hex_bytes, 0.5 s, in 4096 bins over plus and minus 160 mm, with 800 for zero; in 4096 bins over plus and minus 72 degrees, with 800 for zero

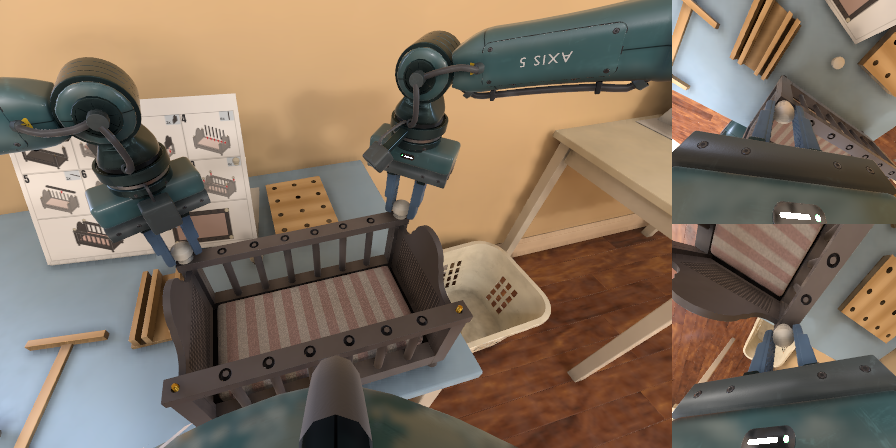R 104 330 369, 0 100 1, -87 0 49, 26. L -213 329 278, 0 100 1, 79 0 61, 25. Base. Head 0 45. Camera 511, 0 71 71, 100 0 0

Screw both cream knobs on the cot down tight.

7FD7FE80180D7FADCAD307FF80080E808803DA4D2F800800800800800
